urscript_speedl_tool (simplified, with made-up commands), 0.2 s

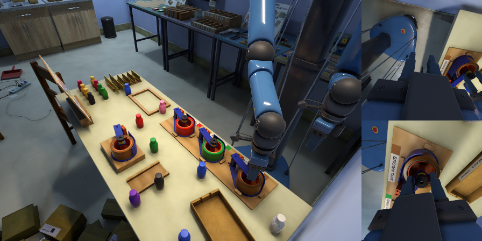R 253 612 426, 0 100 0, -35 0 -94, 37. L 474 542 494, 0 100 0, -78 0 -62, 29. Base. Camera 694, 0 66 75, 100 0 0

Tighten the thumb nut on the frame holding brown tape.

right: speedl(in_tool([0.000, 0.001, 0.000, 0.01, 0.00, -1.92]), a=5)
right: rq_move(154)
left: speedl(in_tool([0.000, 0.000, 0.000, 0.00, 0.00, 0.00]), a=5)
left: rq_move(175)
set_base([0.000, 0.000, 0.00])
